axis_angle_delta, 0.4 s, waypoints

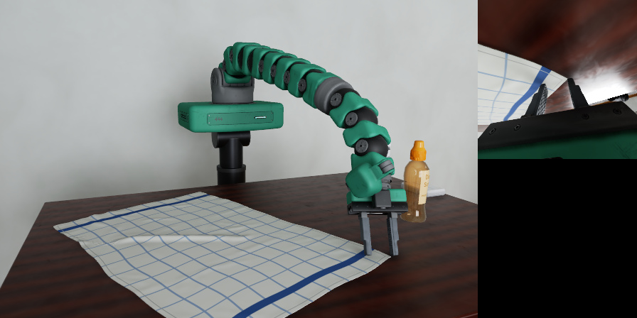R 884 31 17, 45 -18 -87, 37 93 0, 40. Camera 1467 -467 347, -93 32 -20, 33 95 -1

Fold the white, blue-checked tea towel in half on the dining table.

position: -0.1 -0.4 0.0; rotation: 0.58 0.44 -0.68 0.7; gripper: 3.0
